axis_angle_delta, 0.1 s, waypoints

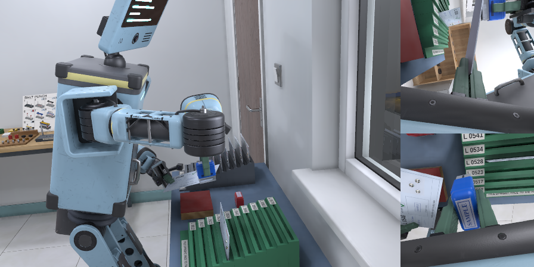R 313 -123 225, 6 6 -100, 13 -99 -5, 26. L 191 58 119, 34 -94 8, -37 -5 93, 0. Base. Camera 260 -1280 681, 4 96 -27, 99 -6 -8

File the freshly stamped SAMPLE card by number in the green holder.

right position: 0.7 -5.1 6.0; rotation: 0.09 -0.27 -0.96 3.2; gripper: 0.0
left position: 1.9 -1.1 2.0; rotation: 0.32 -0.69 -0.65 13.5
base: 0.0 0.0 0.0
